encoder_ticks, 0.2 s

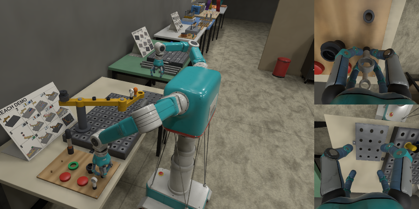R joints 84 83 -65 119 105 -92 -1, 395 -315 179, 0 1 -100, 54 84 1, 80, tips 0 -47 123, 47 0 123, 0 47 123, -47 0 123. L joints 64 117 -100 115 -83 49 -117, 256 580 -4, 1 1 -100, -57 -82 -1, 23, tips 0 19 123, 20 0 123, 0 -18 123, -19 0 123. Torso joints 379. Base. Camera -277 1207 868, 34 -79 -50, -90 -43 7
3007,2988,1307,3401,3245,999,2035,80,0,-47,123,47,0,123,0,47,123,-47,0,123,2774,3377,911,3357,1104,2601,713,23,0,19,123,20,0,123,0,-18,123,-19,0,123,379,0,0,2048

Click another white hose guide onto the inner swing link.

3007,2988,1307,3401,3245,999,2035,80,0,-47,123,47,0,123,0,47,123,-47,0,123,2774,3377,911,3357,1104,2602,713,15,0,15,123,15,0,123,0,-13,123,-14,0,123,379,0,0,2048
